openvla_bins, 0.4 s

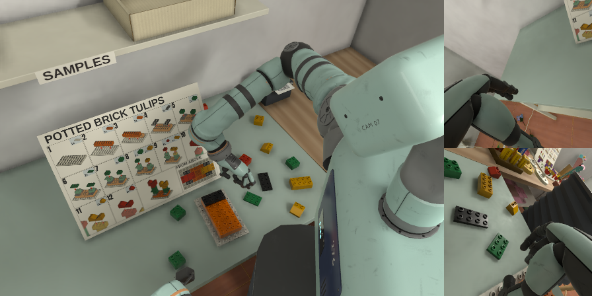R 41 99 989, -4 66 75, 85 41 -32, 27, tips 13 12 91, 13 67 92, 5 36 62. L -164 305 580, -4 66 75, 99 14 -8, 81, tips 13 10 103, 18 -89 104, 3 -90 105. Base. Camera 1630, 4 -66 -75

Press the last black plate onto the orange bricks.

158 119 143 130 91 85 88 128 128 128 128 128 128 128 128 128 128 128 128 128 128 128 255 128 128 128 128 128 128 128 128 128 128 128 128
